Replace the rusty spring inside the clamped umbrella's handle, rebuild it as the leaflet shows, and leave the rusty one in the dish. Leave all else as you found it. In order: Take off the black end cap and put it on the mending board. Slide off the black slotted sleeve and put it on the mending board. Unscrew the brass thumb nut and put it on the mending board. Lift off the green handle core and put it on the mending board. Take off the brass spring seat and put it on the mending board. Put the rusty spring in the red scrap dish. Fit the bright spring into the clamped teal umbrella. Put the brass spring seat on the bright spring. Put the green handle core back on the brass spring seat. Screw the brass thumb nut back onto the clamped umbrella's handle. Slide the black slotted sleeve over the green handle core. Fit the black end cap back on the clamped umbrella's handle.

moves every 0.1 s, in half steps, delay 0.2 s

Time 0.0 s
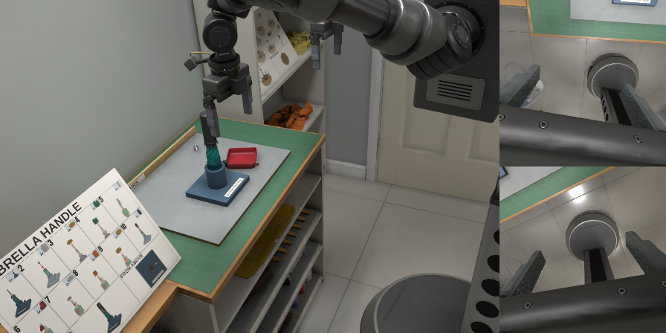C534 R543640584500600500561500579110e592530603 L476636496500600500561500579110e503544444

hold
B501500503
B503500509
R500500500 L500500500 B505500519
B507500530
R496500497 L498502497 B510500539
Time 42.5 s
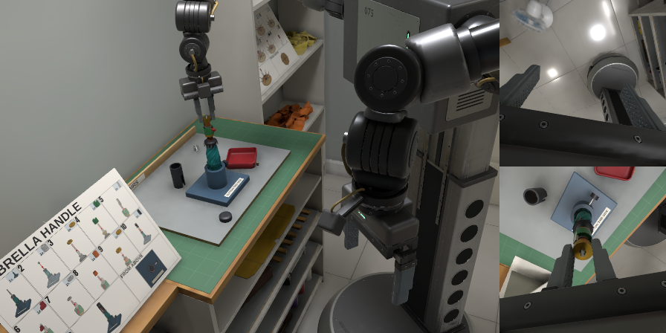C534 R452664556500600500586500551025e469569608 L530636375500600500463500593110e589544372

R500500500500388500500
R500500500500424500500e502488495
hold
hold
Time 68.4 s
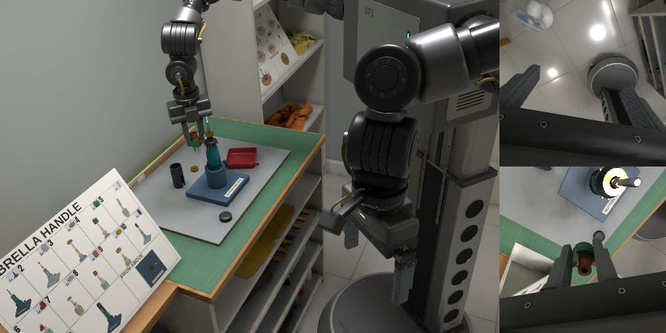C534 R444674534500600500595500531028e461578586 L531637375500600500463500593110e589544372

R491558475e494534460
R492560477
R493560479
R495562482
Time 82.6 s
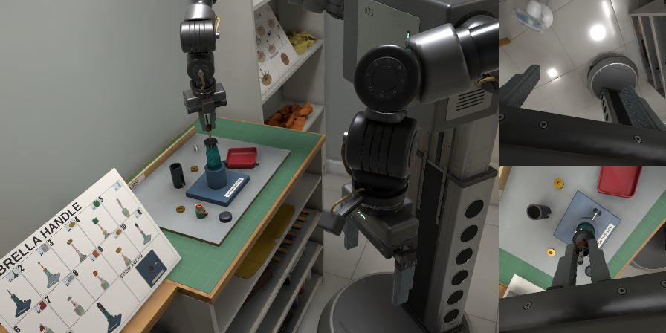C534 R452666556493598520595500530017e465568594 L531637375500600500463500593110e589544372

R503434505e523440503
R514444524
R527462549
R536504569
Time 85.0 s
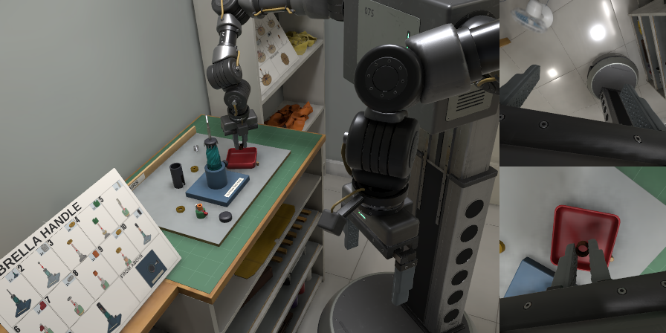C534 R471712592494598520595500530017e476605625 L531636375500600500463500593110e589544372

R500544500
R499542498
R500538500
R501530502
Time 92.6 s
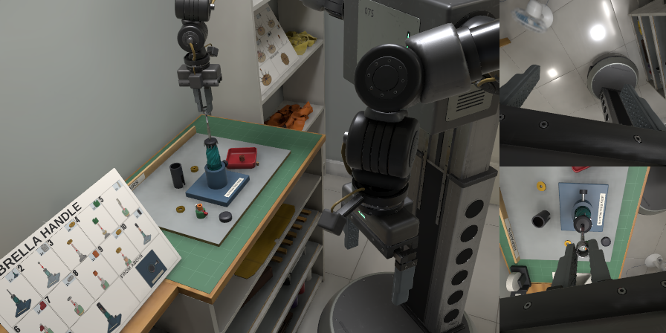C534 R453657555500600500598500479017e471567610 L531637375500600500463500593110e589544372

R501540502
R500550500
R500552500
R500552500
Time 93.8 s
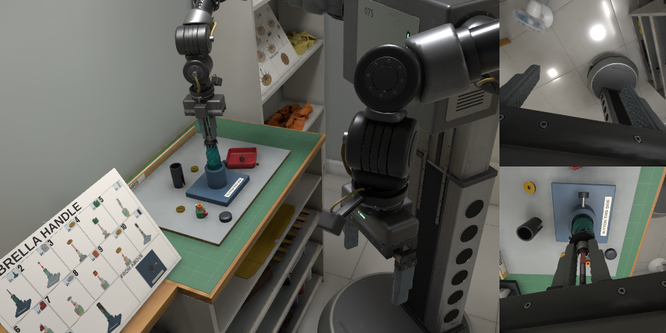C534 R453679556500600500598500479017e466580607 L531636375500600500463500593110e589544372

hold
R500502500500502500515
hold
hold
hold
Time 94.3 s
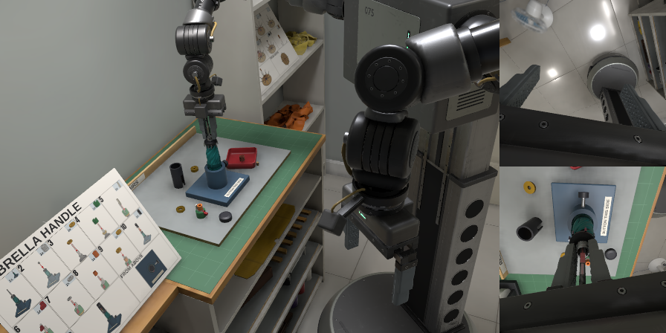C534 R453679556500600500598500478032e466580607 L531637375500600500463500593110e589544372

R500496500
R500478500
R500454500
R500430500
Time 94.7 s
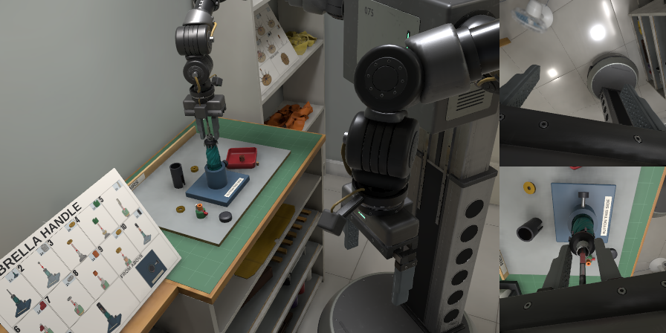C534 R452677555500600500598500478032e467579607 L530636375500600500463500593110e589544372

R501414502
R502404499500498500500e518440508
R495408496500498500506e517440502
R473432476500492500500
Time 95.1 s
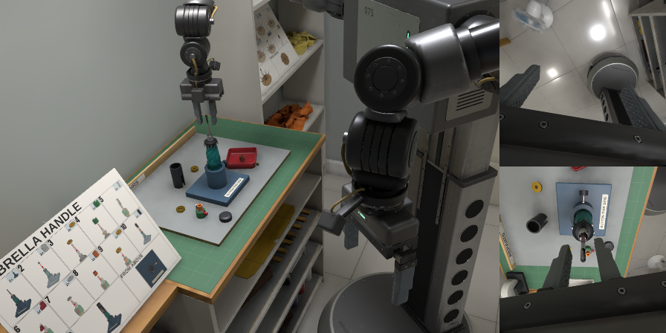C534 R452662556500600500598500478032e470570609 L531636375500600500463500593110e589544372

R447466454500488500500
R436520447502482499500
R436564447502480499500
R445592455500478500500
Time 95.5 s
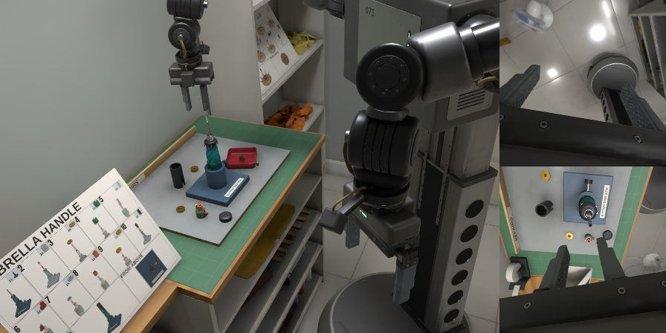C534 R443656547500600500599500488038e468565601 L531636375500600500463500593110e589544372

R450602459498480501500
R454602464498480501500
R457604464501480502500
R460608465501478502500
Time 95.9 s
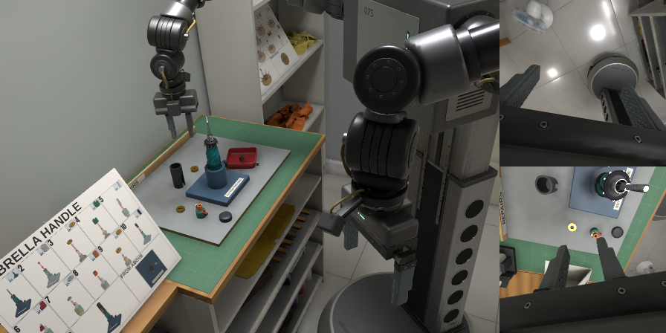C534 R434673540501600500600499500038e462577587 L530636375500600500463500593110e589544372

R464612468499478503500
R471614477498480501500
R481614486498480501500
R489616492499480503500e504592459
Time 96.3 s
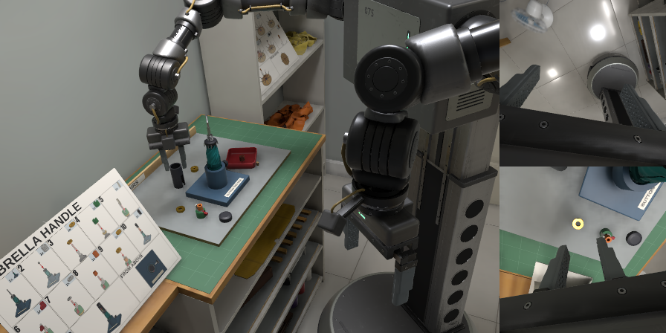C534 R426698533501600500599499516038e460592574 L530637375500600500463500593110e589544372

R494610497499480503500e510596469
R497592499501484502500e514584476
R499566503501488502500e513554481
R501536502e506526490
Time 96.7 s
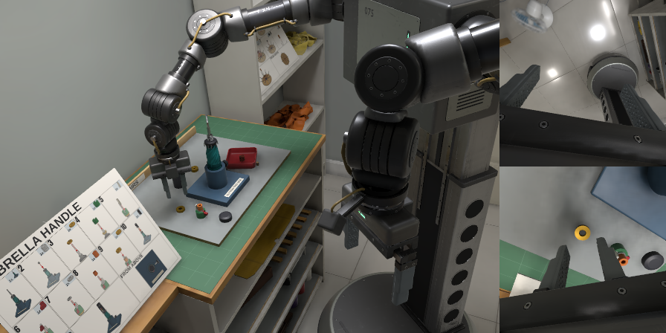C534 R425716532500600500596500528038e462610566 L531636375500600500463500593110e589544372

hold
hold
R500498500
hold
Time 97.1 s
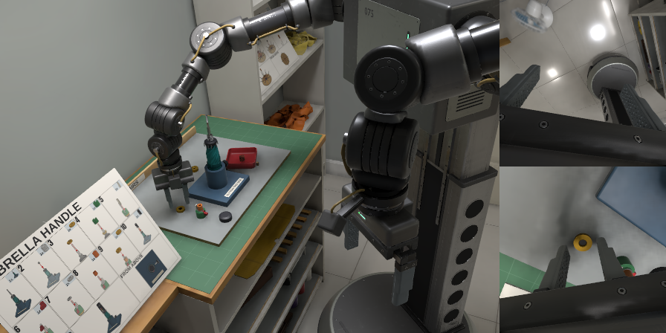C534 R425720532500600500595500530038e462613565 L531636375500600500463500593110e589544372

R500506500
R500518500
R503526501
R503526501
R498516501
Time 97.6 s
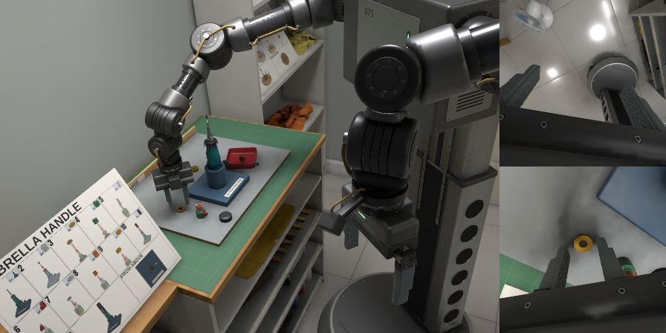C534 R425723532500600500595500530038e463615563 L531636375500600500463500593110e589544372

R500508500
R500502500
hold
R500498500500500500482
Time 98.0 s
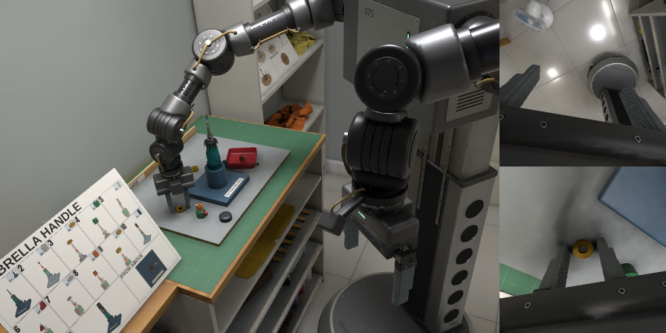C534 R425726532500600500595500530038e464617563 L531636375500600500463500593110e589544372

hold
R500500500
hold
hold
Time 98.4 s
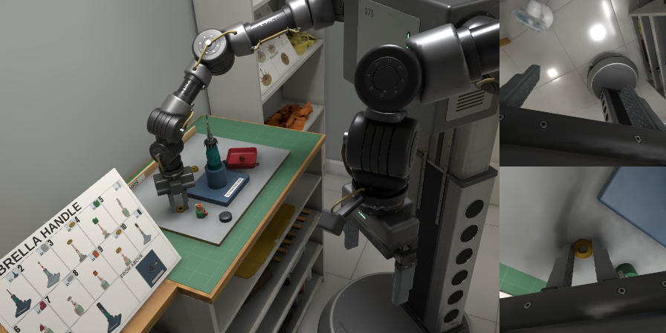C534 R425726532500600500595500530026e464617562 L531636375500600500463500593110e589544372

R500500500500500500494
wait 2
R500480500
R500458500
R500432500
R501414502
R504396503
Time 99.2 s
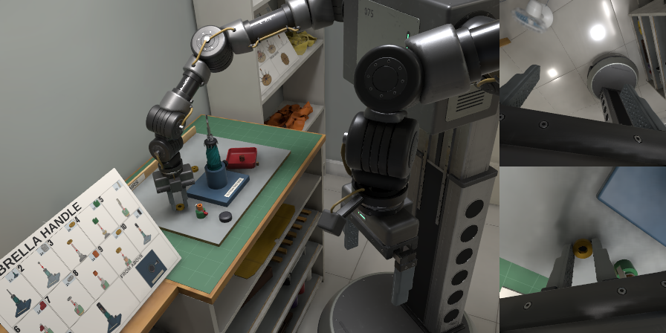C534 R425718532499600500595500530026e462611566 L530637375500600500463500593110e589544372

R507386505499500498500
R514384513
R522384520
R532388528
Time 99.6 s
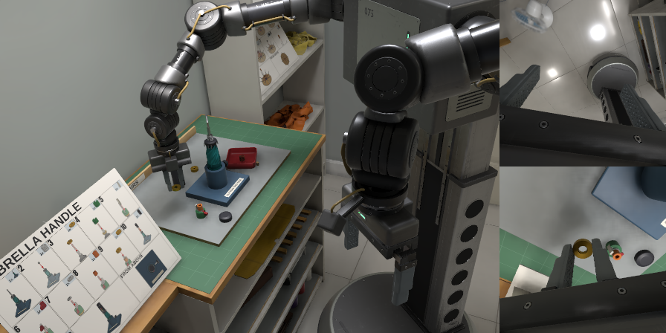C534 R426700532499600500595501530026e460595574 L530637375500600500463500593110e589544372

R539392533
R544396537
R548398540
R549400542
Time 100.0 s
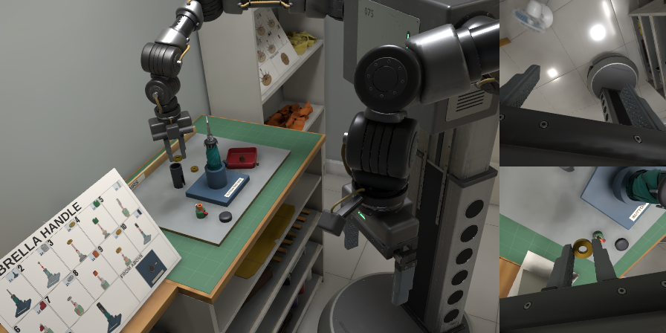C534 R433675539499600500595501530026e462580588 L530636375500600500463500593110e589544372

R550406543e529432559
R561434551e533440562
R568470556e531464563
R560500549
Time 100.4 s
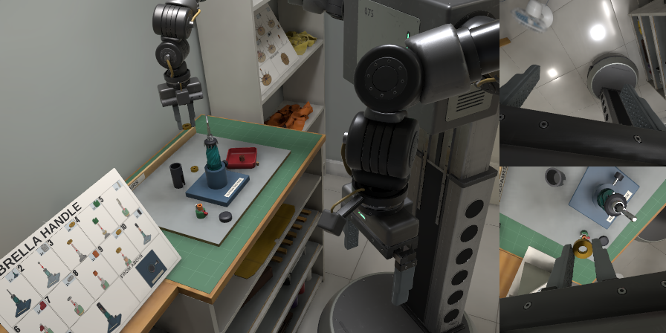C534 R443657548499600500595501530026e467567601 L530636375500600500463500593110e589544372

R538514536
R517514518
R506506506
R502500499
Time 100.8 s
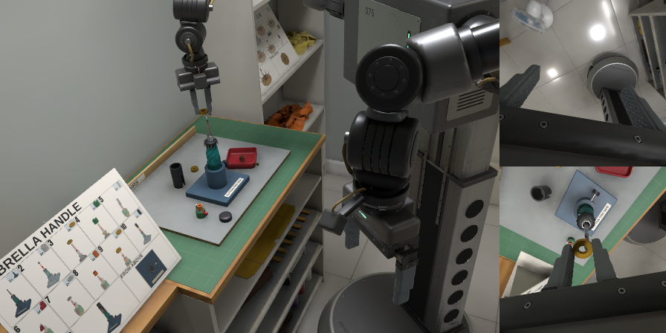C534 R452658555500600500595500530026e470567610 L531636375500600500463500593110e589544372

hold
hold
R500502500
R498510501
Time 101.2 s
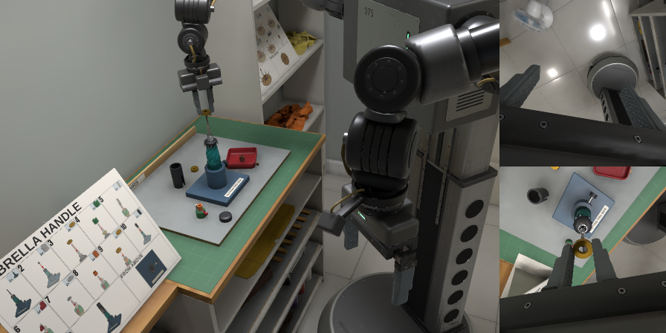C534 R453658556500600500595500530026e471567610 L531637375500600500463500593110e589544372

R498522501
R500532500
R502540499
R500540500
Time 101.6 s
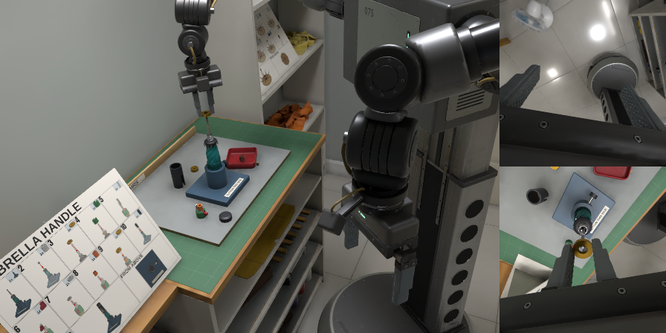C534 R452661556500600500595500530026e470569609 L530636375500600500463500593110e589544372

R501540502
R500540500
R500542500
R500540500
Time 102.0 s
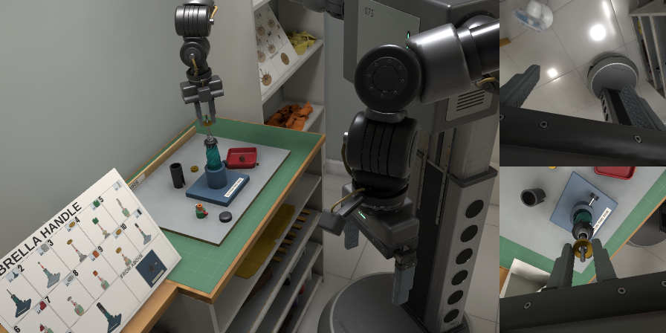C534 R452670556500600500595500530026e468574608 L531636375500600500463500593110e589544372

R500528500
R500514500
R500504500
hold
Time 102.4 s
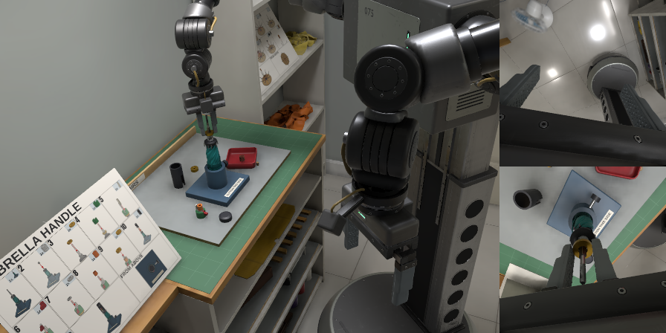C534 R452676555500600500595500530026e467578607 L530636375500600500463500593110e589544372

hold
hold
R501502502500500500513
hold
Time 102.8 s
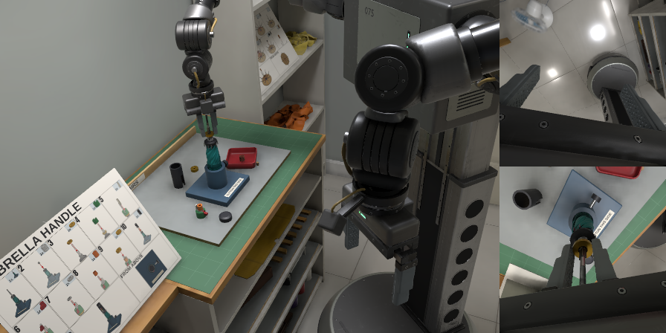C534 R452676555500600500595500530026e467578607 L531636375500600500463500593110e589544372

hold
hold
R500496500
R500478500
R500456500
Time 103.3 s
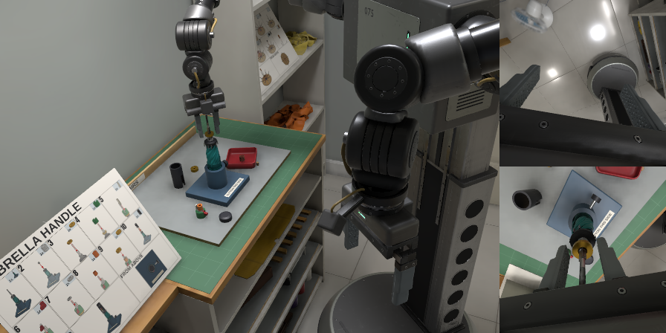C534 R452676556500600500595500530039e467578608 L531636375500600500463500593110e589544372

R500432500e512454505
R502416499
R499408494
R497414486500500500504
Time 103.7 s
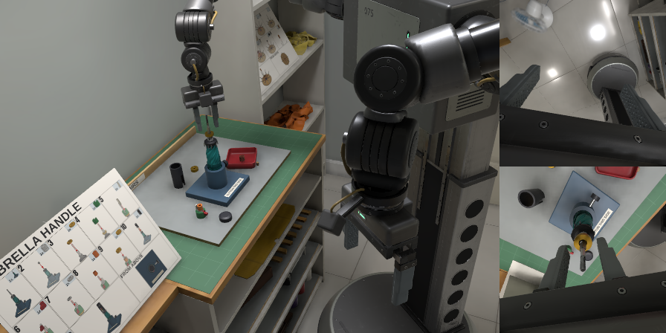C534 R452667556500600500595500530039e469571609 L530636375500600500463500593110e589544372

R483450454
R472492426
R469544421
R473580432
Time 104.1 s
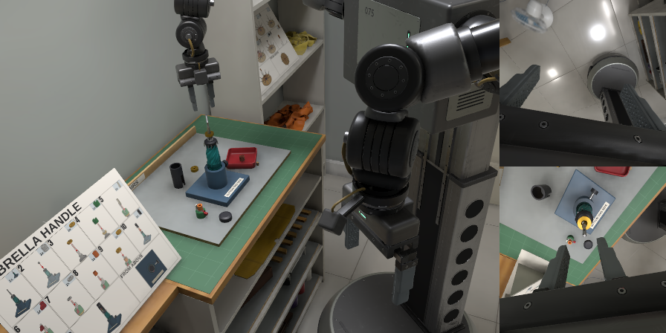C534 R451653550499600500595501530043e469564602 L531636375500600500463500593110e589544372

R479600446e470556430
R480604452
R482602455
R483606454
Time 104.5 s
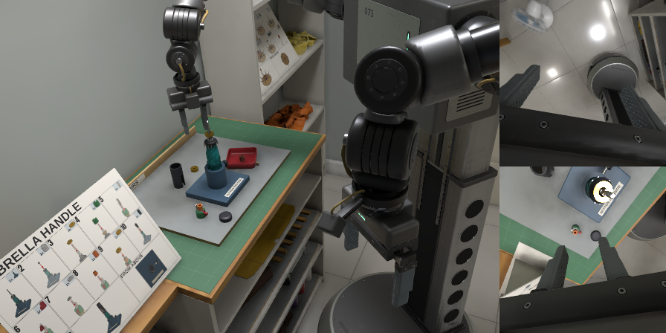C534 R445670535500600500595500530043e462574588 L530637375500600500463500593110e589544372

R485606458
R487610464
R489610476
R494608485
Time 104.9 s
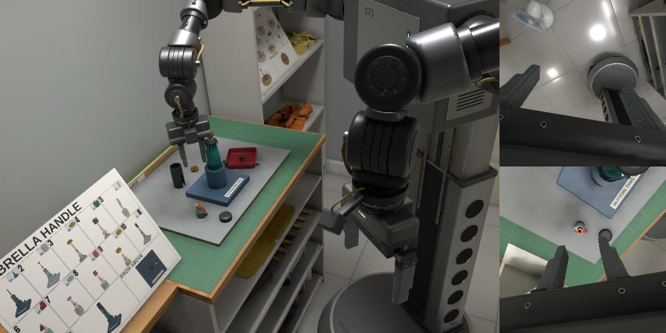C534 R442692527500600500595500530043e460589576 L530637375500600500463500593110e589544372

R496592493
R498570497
R500538500
hold
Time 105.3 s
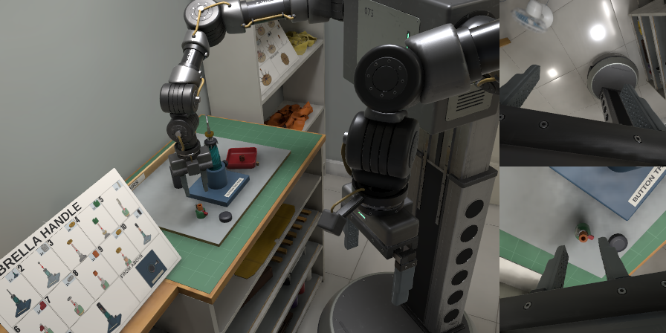C534 R441709524500600500595500530043e460603569 L530636375500600500463500593110e589544372

hold
hold
hold
R500518500
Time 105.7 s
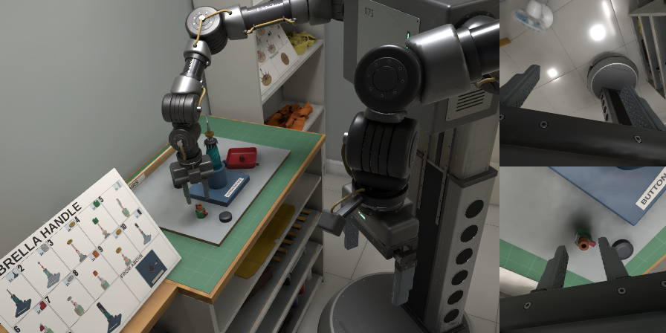C534 R441712524500600500595500530043e460604569 L531636375500600500463500593110e589544372

R500536500
R501552502
R498552501
R501546502
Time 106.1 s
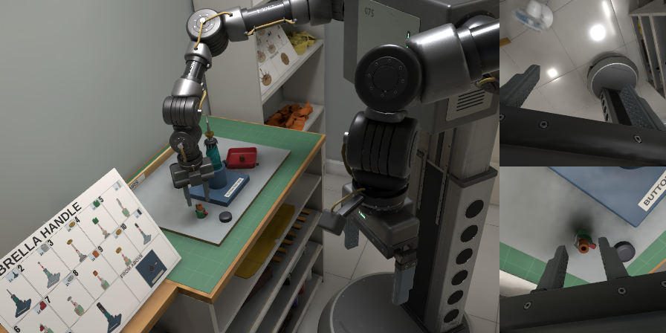C534 R441717524500600500595500530043e461608568 L531637375500600500463500593110e589544372

R500534500
R500518500
hold
hold
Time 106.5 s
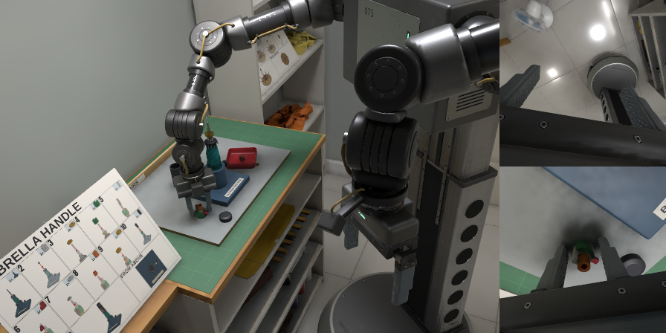C534 R441725524500600500595500530043e462614565 L530636375500600500463500593110e589544372

R500498500500500500478
hold
hold
hold
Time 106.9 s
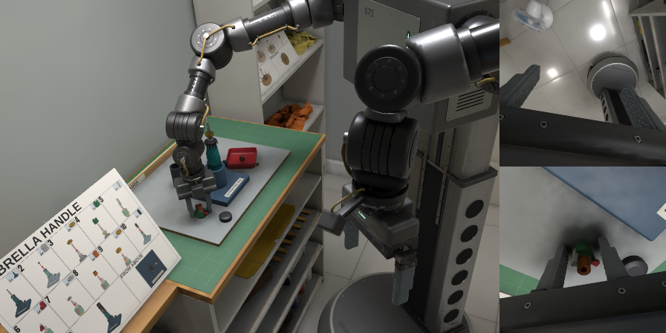C534 R441725524500600500595500530040e462614565 L531636375500600500463500593110e589544372

hold
hold
hold
R501500502500500500490
hold
hold
R500500500
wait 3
R500484500
R500466500
R500446500
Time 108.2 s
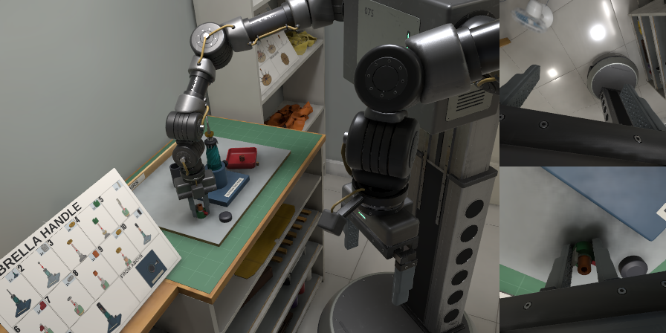C534 R441725525500600500595500530028e462613566 L531636375500600500463500593110e589544372

R500438500
R500432500
R501432502e492444509
R499432503e493446513
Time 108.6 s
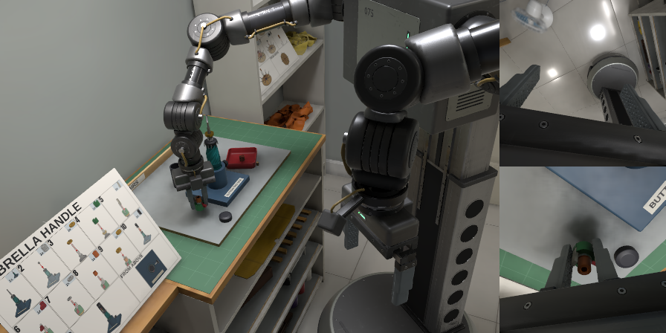C534 R441714524499600500595501530028e461605569 L531636375500600500463500593110e589544372

R502432503
R505432509
R504430511
R506434515
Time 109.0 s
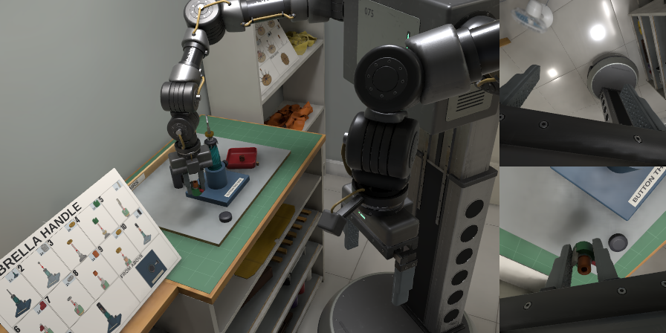C534 R441699525499600500595501530028e460594573 L530637375500600500463500593110e589544372

R505434518
R507438521
R509436525
R510438526
